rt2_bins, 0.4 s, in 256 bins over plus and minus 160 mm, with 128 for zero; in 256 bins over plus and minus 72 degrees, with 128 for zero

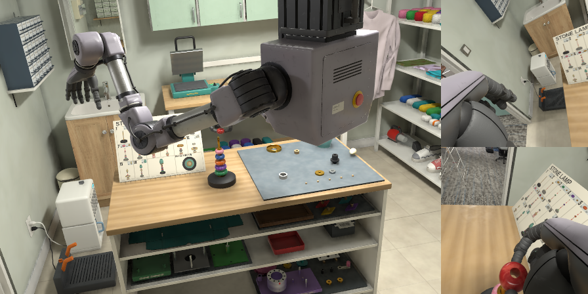R 619 -125 243, -24 31 -92, 87 49 -6, 17, tips 15 24 108, 23 68 110, 5 45 62, -12 43 55, -28 40 51. L 593 424 535, 0 0 -100, -100 0 0, 96, tips 15 12 123, 26 -105 124, 5 -106 125, -16 -106 122, -40 -102 103. Base. Camera -663 881 901, 72 -56 -41, -64 -77 -8

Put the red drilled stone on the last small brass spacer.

0 132 136 120 128 128 130 248 128 128 128 128 128 128 128 128 128 128 128 128 128 128 128 128 128 128 128 128 128 0 128 128 128 128 128 128 128 128 128 128 128 128 128 128 128 128 128 128
